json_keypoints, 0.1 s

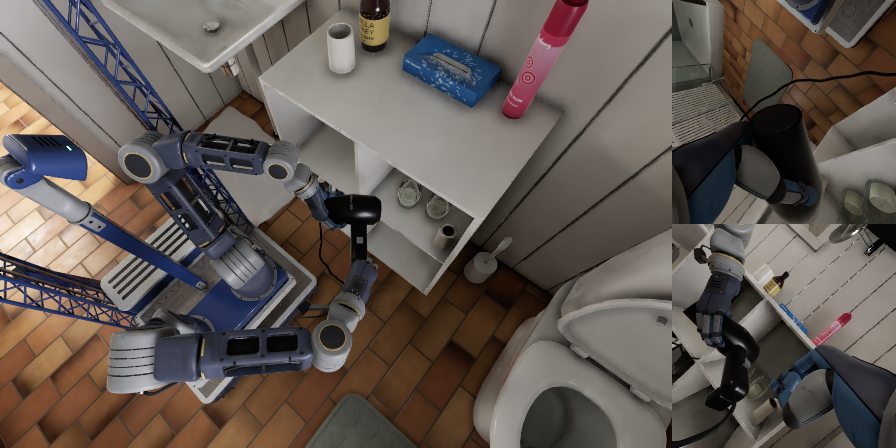R 525 315 742, -19 49 -85, -19 83 52, 0, tips 18 37 67, 14 40 105, 5 37 63, -9 34 56. L 358 416 680, 36 69 -63, -50 71 49, 64, tips 13 -2 105, 18 -76 105, 3 -80 105, -11 -79 102. Camera 674 136 1484, -33 27 -90, 75 65 -8
{"right": {"points": [547.0, 256.1, 844.4, 526.6, 306.2, 736.8, 522.7, 322.9, 747.1], "thumb": [17.8, 36.9, 67.4], "index": [14.5, 40.2, 104.6], "middle": [5.0, 36.7, 62.7], "ring": [-8.5, 34.1, 55.6]}, "left": {"points": [314.8, 333.2, 755.6, 337.1, 445.7, 700.7, 379.0, 386.2, 659.5], "thumb": [12.6, -2.1, 105.0], "index": [17.7, -76.5, 105.3], "middle": [3.4, -80.2, 105.5], "ring": [-10.5, -79.0, 101.9]}}

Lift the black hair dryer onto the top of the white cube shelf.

{"right": {"points": [544.7, 271.2, 844.8, 519.3, 322.4, 738.9, 512.8, 337.9, 749.8], "thumb": [17.8, 36.8, 67.3], "index": [14.3, 40.3, 105.1], "middle": [4.7, 36.1, 62.7], "ring": [-8.5, 34.1, 55.5]}, "left": {"points": [314.0, 333.0, 756.1, 340.4, 440.2, 697.8, 375.4, 391.0, 664.1], "thumb": [17.1, -62.1, 81.4], "index": [16.7, -37.7, 97.2], "middle": [3.6, -57.2, 102.2], "ring": [-9.7, -68.6, 102.0]}}
